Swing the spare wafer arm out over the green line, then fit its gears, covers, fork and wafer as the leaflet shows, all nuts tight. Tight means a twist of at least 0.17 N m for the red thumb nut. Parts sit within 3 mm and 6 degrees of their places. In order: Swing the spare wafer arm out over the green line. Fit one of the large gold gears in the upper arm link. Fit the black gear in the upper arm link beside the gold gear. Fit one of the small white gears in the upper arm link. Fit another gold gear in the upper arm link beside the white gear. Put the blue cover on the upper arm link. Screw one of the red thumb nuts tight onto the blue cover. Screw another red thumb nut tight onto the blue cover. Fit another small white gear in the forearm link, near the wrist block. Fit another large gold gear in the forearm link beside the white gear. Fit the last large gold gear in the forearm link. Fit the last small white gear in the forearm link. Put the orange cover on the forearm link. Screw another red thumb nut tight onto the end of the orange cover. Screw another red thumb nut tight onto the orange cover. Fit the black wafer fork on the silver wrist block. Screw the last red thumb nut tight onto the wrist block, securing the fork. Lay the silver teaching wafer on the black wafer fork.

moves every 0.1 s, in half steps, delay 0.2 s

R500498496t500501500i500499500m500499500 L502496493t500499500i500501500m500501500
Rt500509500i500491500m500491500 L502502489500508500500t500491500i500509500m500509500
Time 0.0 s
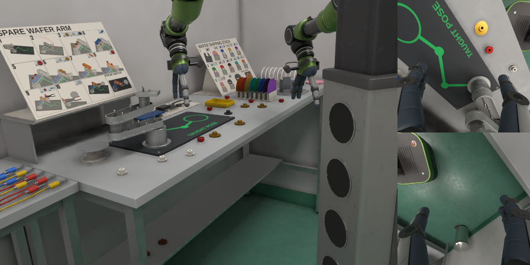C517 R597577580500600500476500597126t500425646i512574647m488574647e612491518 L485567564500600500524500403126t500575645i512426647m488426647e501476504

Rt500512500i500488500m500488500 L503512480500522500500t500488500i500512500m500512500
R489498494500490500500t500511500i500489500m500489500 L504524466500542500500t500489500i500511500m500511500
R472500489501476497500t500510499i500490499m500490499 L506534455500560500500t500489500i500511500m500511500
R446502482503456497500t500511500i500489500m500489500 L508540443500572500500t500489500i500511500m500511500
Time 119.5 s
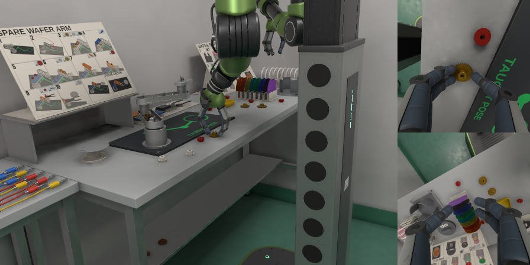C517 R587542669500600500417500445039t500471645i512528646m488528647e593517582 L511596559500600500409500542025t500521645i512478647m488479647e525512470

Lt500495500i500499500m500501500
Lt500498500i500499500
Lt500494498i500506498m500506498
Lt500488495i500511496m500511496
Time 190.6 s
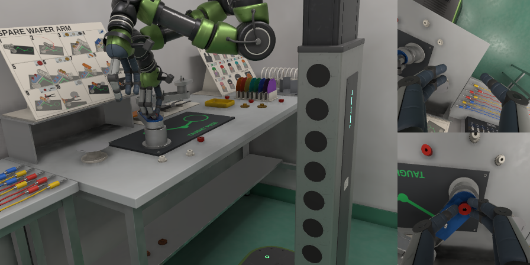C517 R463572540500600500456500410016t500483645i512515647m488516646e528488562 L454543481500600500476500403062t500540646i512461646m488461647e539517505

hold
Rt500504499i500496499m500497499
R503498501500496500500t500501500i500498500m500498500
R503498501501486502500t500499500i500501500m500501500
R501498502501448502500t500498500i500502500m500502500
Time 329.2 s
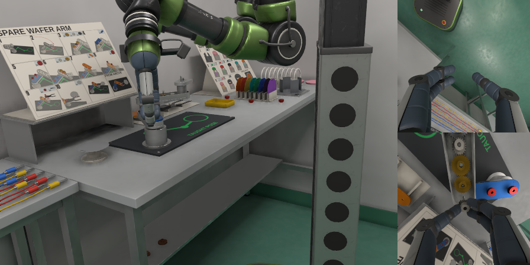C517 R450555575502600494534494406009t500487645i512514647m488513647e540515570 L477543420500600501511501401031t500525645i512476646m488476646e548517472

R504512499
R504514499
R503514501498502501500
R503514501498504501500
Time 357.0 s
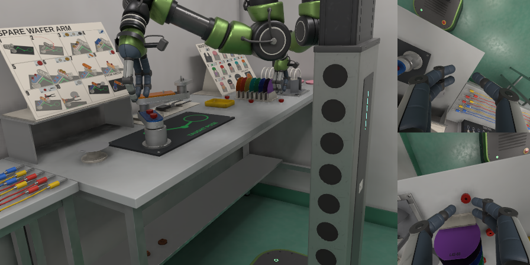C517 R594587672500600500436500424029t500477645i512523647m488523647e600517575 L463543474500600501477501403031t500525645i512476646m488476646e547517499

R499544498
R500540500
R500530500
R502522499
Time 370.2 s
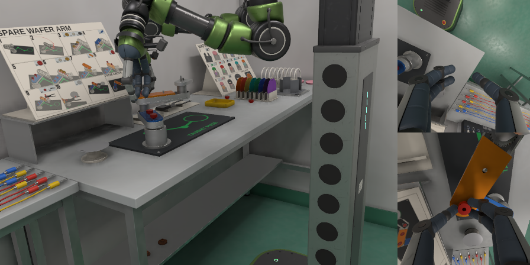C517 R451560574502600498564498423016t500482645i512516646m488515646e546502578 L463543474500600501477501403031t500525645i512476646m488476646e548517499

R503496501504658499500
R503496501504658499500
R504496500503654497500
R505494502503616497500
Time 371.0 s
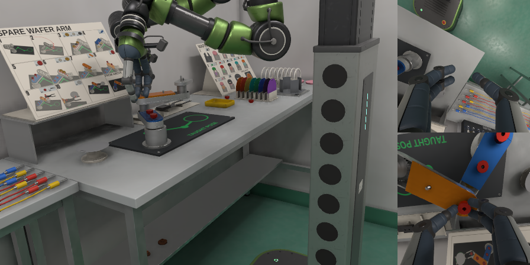C517 R451560574500600500438500421015t500482645i512516646m488514645e521478575 L463543474500600501477501403031t500525645i512476646m488476646e548517499

hold
R504496500500496500500t500508497i500494498m500496499
R504496500500484500500t500503499i500497499m500498499
R502498499500446500500t500499500i500501500m500501500
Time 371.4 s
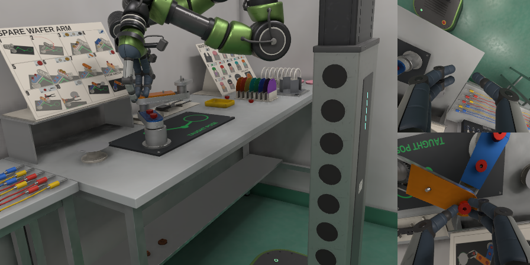C517 R451559574500600500437500422016t500483645i512516646m488515646e521478575 L463543474500600501477501403031t500525645i512476646m488476646e548517499

R502498499498402501500t500498500i500502500m500502500
R502498499501368502500t500498500
R505498502501352502500
R505498502503348501500
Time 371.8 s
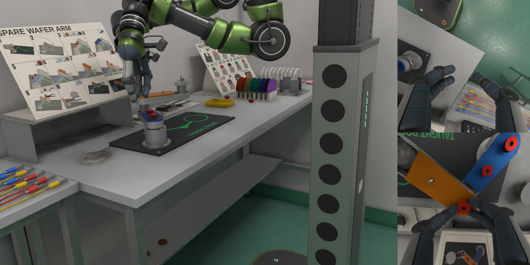C517 R450559574500600498474498403021t500480645i512518647m488516646e529488575 L463543474500600501477501403031t500525645i512476646m488476646e548517499

R505498502503346501500
R503498503503344503500
R503498501501344504500
R503498501500346504500i500501500m500501500
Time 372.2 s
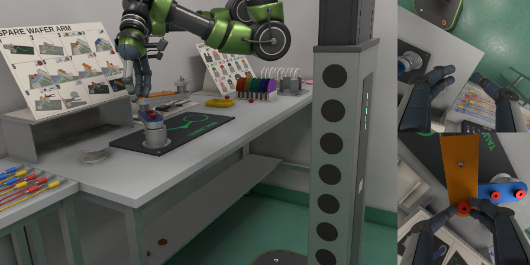C517 R450559574502600499555498416021t500480645i512518647m488517646e544501577 L463543474500600501477501403031t500525645i512476646m488476646e548517499

R501496502500354504500
R501496502500392506500m500501500
R499496503500436506500t500501500
hold
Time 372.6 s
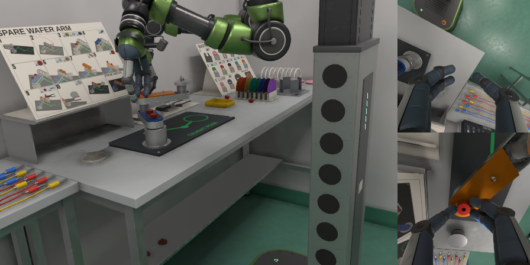C517 R451559574501600500598499480022t500480645i512519647m488518646e553507582 L463543474500600501477501403031t500525645i512476646m488476646e548517499

hold
hold
hold
Rt500502500i500497500m500501500
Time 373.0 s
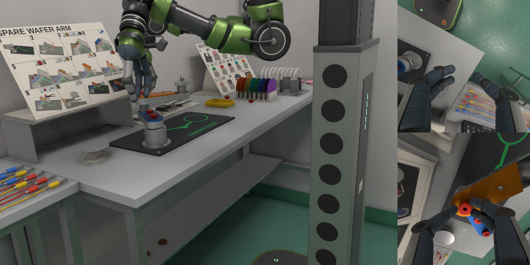C517 R450559574500600500600500492022t500480645i512519647m488519646e554507583 L463543474500600501477501403031t500525645i512476646m488476646e548517499

Rt500504500i500495500
Ri500495500
Rt500499500i500498500
Rt500502499i500497499m500498500
Rt500507497i500494497m500494498
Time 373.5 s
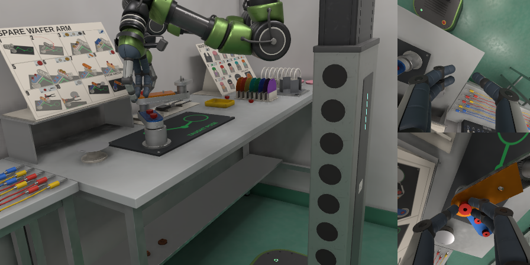C517 R450559574500600500600500492019t500482645i512517647m488519646e554507583 L463543474500600501477501403031t500525645i512476646m488476646e548517499

R502498499500506500500t500509497i500493497m500493498
R504500500499542498500
R504498500499586498500t500506498i500495498m500496499
R504498500499624498500
R504498500502646499500t500507498m500496499
R504498500503656501500t500509497i500494498m500495498
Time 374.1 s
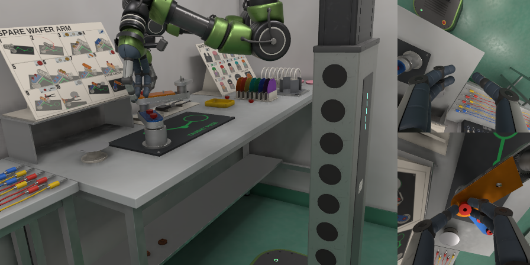C517 R450559574501600499594499466017t500483645i512515646m488518646e551506581 L463543474500600501477501403031t500525645i512476646m488476646e548517499

R504498500504660500500t500510496m500494498
R504498500504660500500
R504496499504660499500t500510497m500495499
R504496499504660499500t500509497i500493498
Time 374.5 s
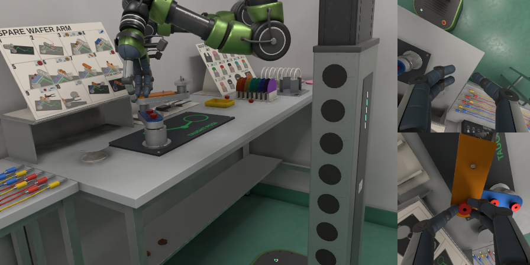C517 R451560574501600498539498408016t500483644i512515646m488517645e540498576 L463543474500600501477501403031t500525645i512476646m488476646e548517499

R504496499503658497500
R504496500503622497500
R504494500503574497500
hold
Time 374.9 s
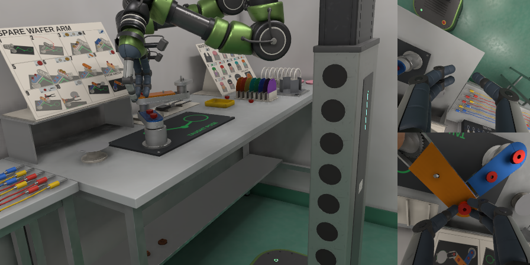C517 R451560574500600499455499410016t500482645i512515646m488516646e524481575 L463543474500600501477501403031t500525645i512476646m488476646e548517499

R504496500
hold
hold
R503496501498496501500t500509497i500495498m500496499
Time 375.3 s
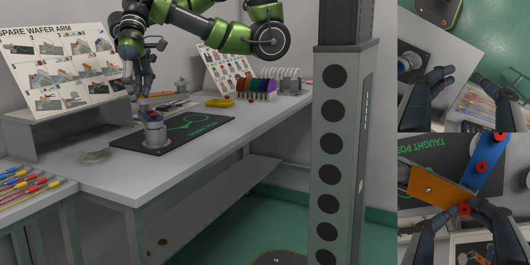C517 R451559574501600500437501422016t500483645i512515646m488516646e521477575 L463543474500600501477501403031t500525645i512476646m488476646e548517499

R503496501498486501500t500503499i500498499m500498499
R500498500499446503500t500499500i500501500m500501500
R500498500499404503500t500498500i500501500m500502500
R502498499501368502500
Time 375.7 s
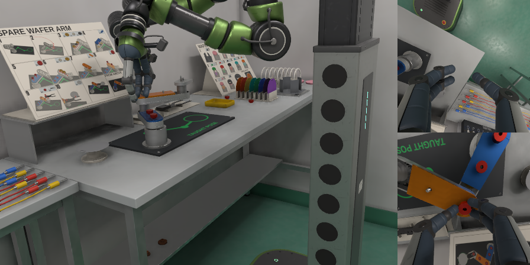C517 R451559574501600499440500420017t500482645i512516646m488517646e523480575 L463543474500600501477501403031t500525645i512476646m488476646e548517499

R503498501501352502500m500501500
R505498502503346501500
R505498502503346501500
R503498503501344504500
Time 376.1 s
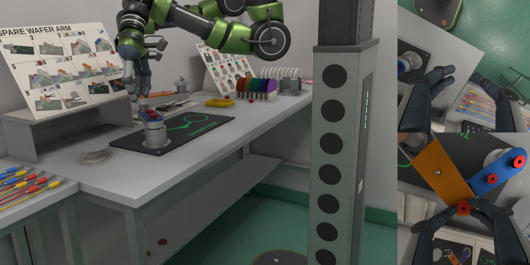C517 R450559574501600498504498400021t500480645i512517646m488519646e537495575 L463543474500600501477501403031t500525645i512476646m488476646e548517499

R503498503501344504500
R503498501500344504500
R501496502500354506500t500502500
R501496502500392506500t500502499
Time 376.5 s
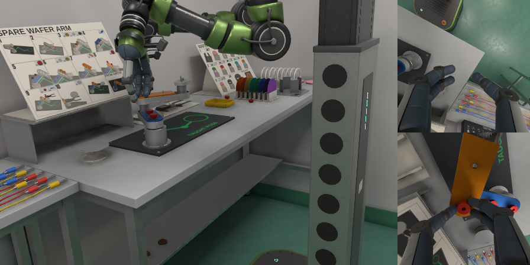C517 R451560574502600499578497438021t500480645i512517646m488519646e549505580 L463543474500600501477501403031t500525645i512476646m488476646e548517499

hold
Rt500502499
hold
R503498501
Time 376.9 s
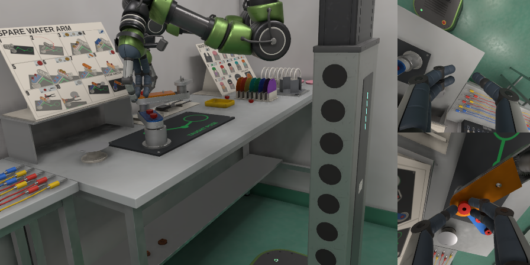C517 R450559574500600500599499489020t500481644i512517646m488519646e553507583 L463543474500600501477501403031t500525645i512476646m488476646e548517499

hold
Rt500498501i500501500m500497501
Rt500497501
Rm500496500
Rt500501500i500498499m500499499
Rt500506498i500495498m500496498
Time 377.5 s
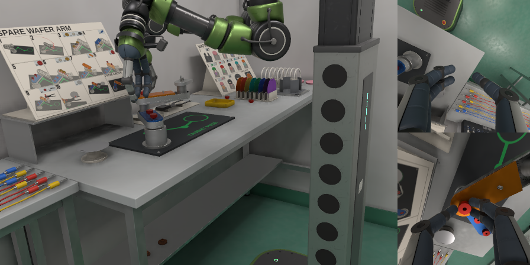C517 R450559574500600499600500490022t500479645i512518646m488517647e554507583 L463543474500600501477501403031t500525645i512476646m488476646e548517499

Rt500510497i500492498m500493497
Rt500507498m500494498
Rt500504499i500496499m500495499
R503498501500506500500t500504499i500496499
R503498501500544500500
R504498500500590500500m500495498
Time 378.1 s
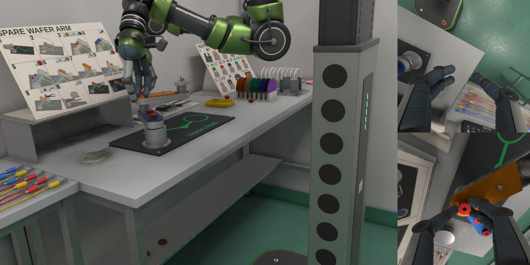C517 R450559574500600499600500490017t500482644i512516646m488516646e554507583 L463543474500600501477501403031t500525645i512476646m488476646e548517499

R504500499500628500500
R502498499500646500500t500506498i500495499m500495498
R502498499503654501500t500508497m500495498
R502498499503658501500t500509497i500494498m500494498
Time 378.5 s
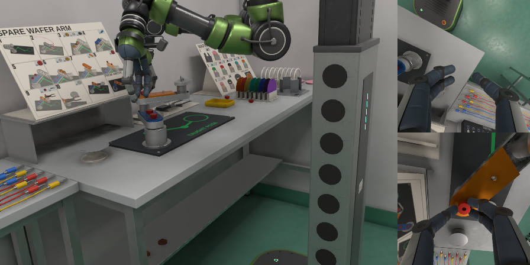C517 R451559574501600498585498447017t500481645i512515646m488515646e549504579 L463543474500600501477501403031t500525645i512476646m488476646e548517499

R502498499504658500500
R502498499504658499500t500509497
R502498499504658499500i500494498
R502496499501654497500
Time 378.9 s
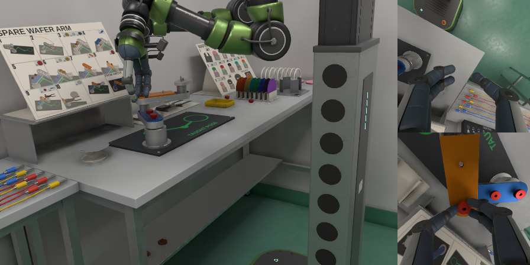C517 R451559574499600498515498401016t500482644i512515646m488514646e536494575 L463543474500600501477501403031t500525645i512476646m488476646e548517499

R504496500501616497500
R504496500501570497500
R504496500m500497499
hold
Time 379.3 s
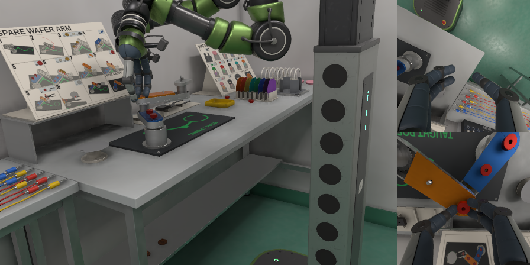C517 R450559574499600500443499418016t500481644i512514646m488513645e522479574 L463543474500600501477501403031t500525645i512476646m488476646e548517499

hold
hold
R503496501497496499500t500508497i500495498m500497499
R503498501499484498500t500503499i500498499m500499499
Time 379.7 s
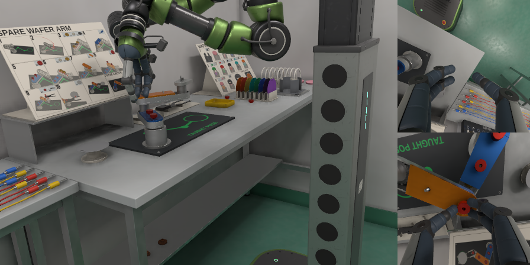C517 R451559574500600501437500423016t500482644i512515646m488514646e521477575 L463543474500600501477501403031t500525645i512476646m488476646e548517499

R503498501500444500500t500499500i500501500m500501500
R502498499498402501500t500498500i500501500m500501500
R503498501498368501500
R503498503501352502500
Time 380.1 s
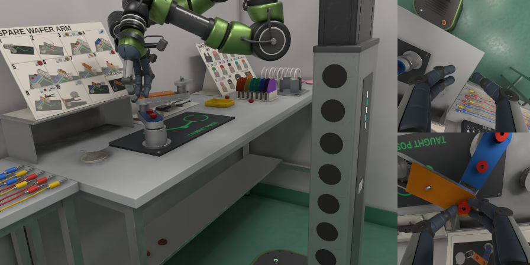C517 R450559574500600500450500414018t500480645i512516646m488515646e525483574 L463543474500600501477501403031t500525645i512476646m488476646e548517499

R505498502503346501500
R505498502503346503500t500501500
R503498503503344503500
R503498503501346504500i500498499
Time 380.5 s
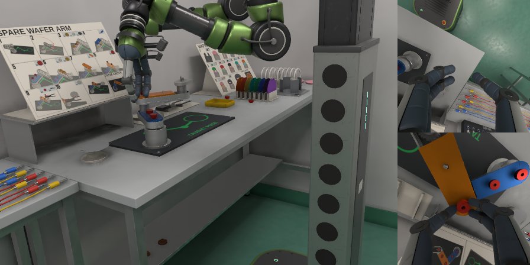C517 R450559574501600498526498403020t500479645i512517646m488515646e540498576 L463543474500600501477501403031t500525645i512476646m488476646e548517499

R503498503501346504500
R501496502500354504500
R499496503500392504500
R498496501500436504500
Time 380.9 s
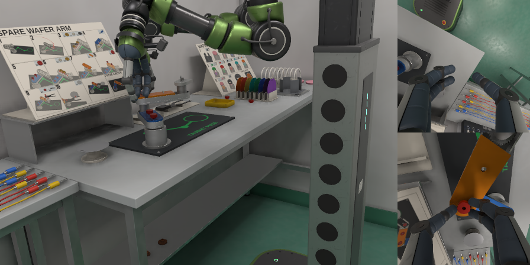C517 R451559574502600500589498455020t500480645i512517646m488516646e551506581 L463543474500600501477501403031t500525645i512476646m488476646e548517499

Rt500501500i500498500
R501498502t500502500
Ri500496499
hold
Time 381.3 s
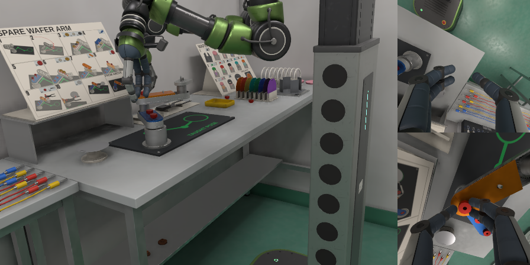C517 R450559574500600501600500491020t500480645i512518646m488516646e553507583 L463543474500600501477501403031t500525645i512476646m488476646e548517499

hold
Rt500503501i500499500m500501500
Ri500501500
Rt500504500
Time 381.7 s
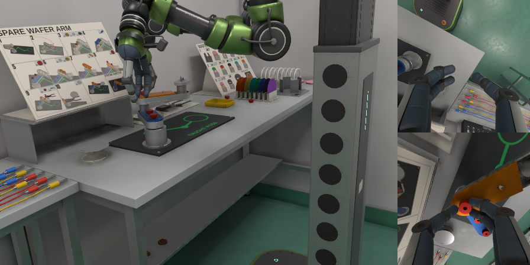C517 R450559574500600501600500492019t500481645i512518646m488517646e553507583 L463543474500600501477501403031t500525645i512476646m488476646e548517499

Rt500501499i500496499m500497499
Rt500504497i500492498m500493498
Rt500508496i500489497m500490497
R504500500500514500500i500491497
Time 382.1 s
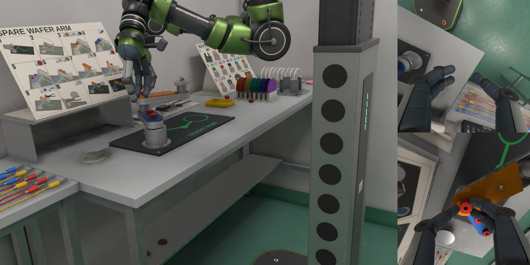C517 R450559574500600500600500492017t500484645i512518646m488518646e553507583 L463543474500600501477501403031t500525645i512476646m488476646e548517499

R503500501500556500500m500492498
R503500503499600498500m500493498
R503500503499632498500
R503500503500648500500
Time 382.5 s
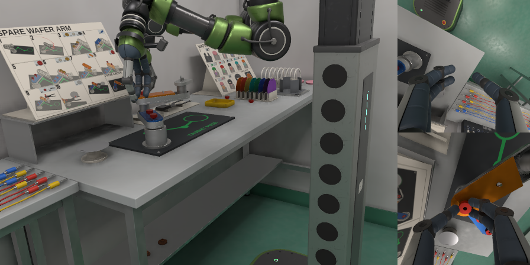C517 R450559574501600500595499469016t500484644i512517646m488516646e552506581 L463543474500600501477501403031t500525645i512476646m488476646e548517499

R503500501503656501500
R503500501504658500500
R503500501504660499500
R503500501504660499500
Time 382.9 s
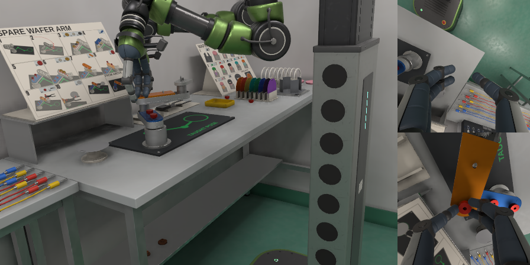C517 R450559574501600498542498409016t500483644i512517646m488515646e542499577 L463543474500600501477501403031t500525645i512476646m488476646e548517499

R503500501501660497500
R504498500501648497500
R505498502501606497500
R505498502501560497500i500494499m500497499
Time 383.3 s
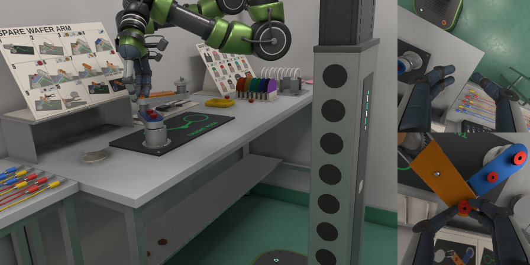C517 R450560574500600498459498409015t500483644i512516645m488514645e526484575 L463543474500600501477501403031t500525645i512476646m488476646e548517499

R504498500
hold
hold
hold
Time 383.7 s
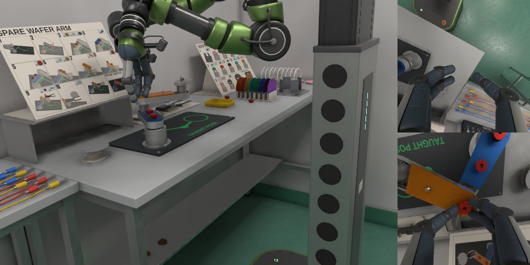C517 R451559574500600500437500422016t500483644i512516646m488514646e520477575 L463543474500600501477501403031t500525645i512476646m488476646e548517499

R502500499498496501500t500507498i500495498m500497499
R502500499500486500500t500502500i500498500m500499500
R502500499501446502500t500499500i500501500m500501500
R502500499499402503500t500498500i500502500m500502500
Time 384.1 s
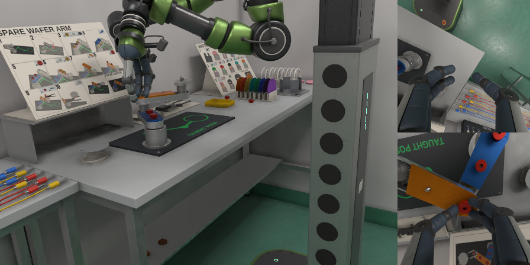C517 R451559574501600499438500421016t500483645i512517646m488515646e521477575 L463543474500600501477501403031t500525645i512476646m488476646e548517499

R502500499499368503500
R504498500501352502500
R504496500503346501500
R505496502503344503500t500501499
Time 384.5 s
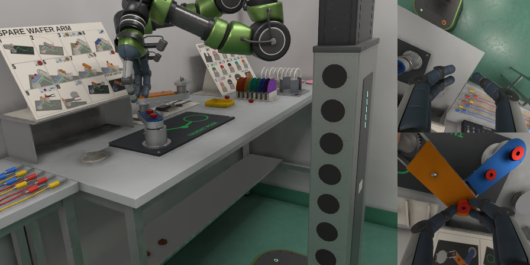C517 R450560574500600498493498400021t500480645i512519646m488516646e533491575 L463543474500600501477501403031t500525645i512476646m488476646e548517499

R503496501501342504500
R503498501501344504500
R503498501500346504500
R501498502500354506500t500501500
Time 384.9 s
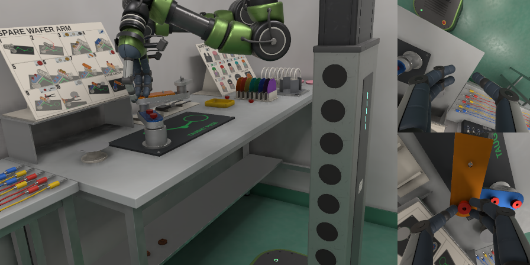C517 R450560574502600498571497429020t500480644i512519646m488517646e547503579 L463543474500600501477501403031t500525645i512476646m488476646e548517499

R499496503500392506500
R499496503500436506500
hold
hold
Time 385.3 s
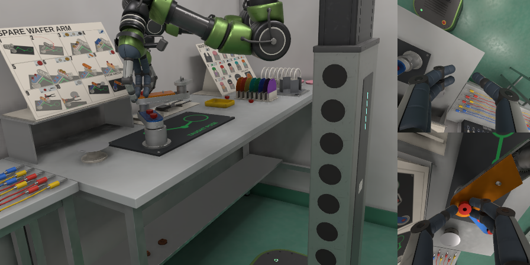C517 R450560574501600500599499487020t500481644i512519646m488517646e553507583 L463543474500600501477501403031t500525645i512476646m488476646e548517499

hold
Ri500499500m500498499
Rt500500501i500497500m500501500
Rt500502501i500496500
Ri500501500
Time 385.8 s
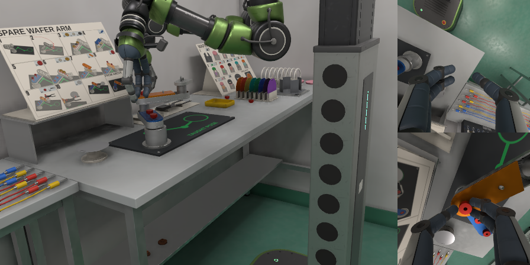C517 R450560574500600500600500491020t500481644i512519646m488518646e553507583 L463543474500600501477501403031t500525645i512476646m488476646e548517499

Rt500504501i500501500m500501501
Rt500499500i500499500
Rt500503499i500495499m500497499
Rt500504498i500494499m500494498
Rm500496499
R504498499498506501500
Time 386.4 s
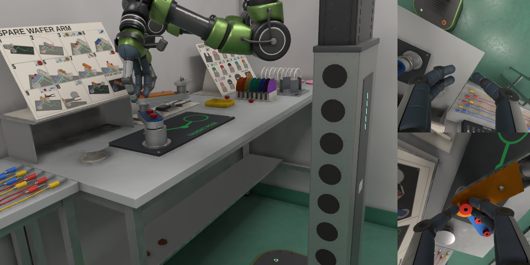C517 R450560574500600500600500491018t500483645i512517647m488519646e553507583 L463543474500600501477501403031t500525645i512476646m488476646e548517499

R504498500500542500500t500505498i500495498m500496499
R504498500499586498500t500506498
R504498500499624498500t500507497i500495498m500495498
R503498501500644500500t500508497i500495498m500495498
R503498501503654501500t500509496i500494498m500494498
